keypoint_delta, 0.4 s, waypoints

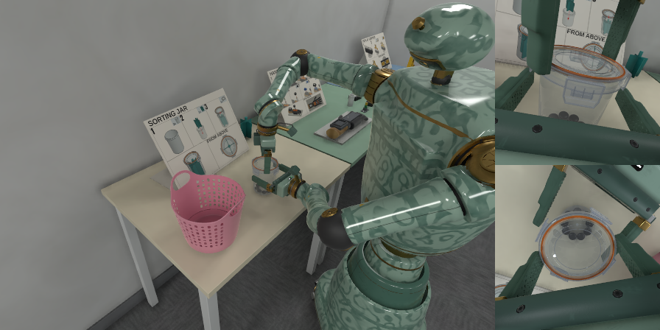R 69 576 851, 0 100 -1, 4 -1 -100, 96. L 73 619 850, -73 1 68, 68 0 73, 110. Base. Camera 1483, 0 57 82, 100 -1 0

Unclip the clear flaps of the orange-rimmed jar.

R500511500501500488500500512 L500494500482500480517500518 B500500500
